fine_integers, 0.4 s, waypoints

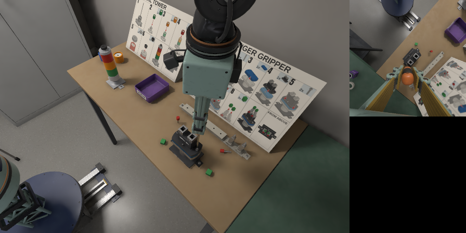R 685 -542 249, 1 1 -100, 83 56 1, 31. Base. Camera 428 -722 687, 40 44 -80, 73 -69 -1
68501,-54187,24865,14729,27675,178,3108,0,0,0

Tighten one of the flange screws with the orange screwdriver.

68557,-54192,24013,17769,25759,150,0,-13,-6,-1
